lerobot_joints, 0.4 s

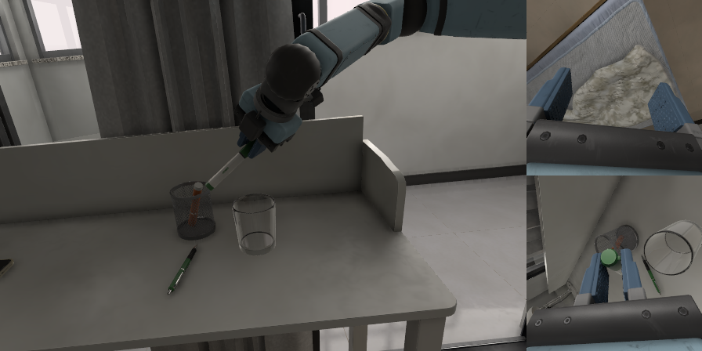R joints 13 97 -24 96 54 -91 4, 428 -817 948, -13 -67 -73, -10 74 -66, 19. L joints 111 10 -90 79 -70 97 -110, 589 -26 1146, 0 0 -100, 0 100 0, 94. Torso joints 194. Camera 850 -394 1124, -67 -64 -37, -67 74 -8
{"right_j1.pos": 13.2, "right_j2.pos": 96.5, "right_j3.pos": -24.3, "right_j4.pos": 95.9, "right_j5.pos": 54.0, "right_j6.pos": -91.2, "right_j7.pos": 4.4, "right_grip.pos": 20, "left_j1.pos": 111.3, "left_j2.pos": 10.3, "left_j3.pos": -90.1, "left_j4.pos": 79.4, "left_j5.pos": -70.0, "left_j6.pos": 97.3, "left_j7.pos": -109.6, "left_grip.pos": 100, "t1.pos": 194.3}

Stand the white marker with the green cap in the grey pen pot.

{"right_j1.pos": 12.2, "right_j2.pos": 93.5, "right_j3.pos": -18.8, "right_j4.pos": 89.7, "right_j5.pos": 51.0, "right_j6.pos": -91.0, "right_j7.pos": -19.5, "right_grip.pos": 0, "left_j1.pos": 111.3, "left_j2.pos": 10.3, "left_j3.pos": -90.1, "left_j4.pos": 79.4, "left_j5.pos": -70.0, "left_j6.pos": 97.4, "left_j7.pos": -109.6, "left_grip.pos": 100, "t1.pos": 194.2}
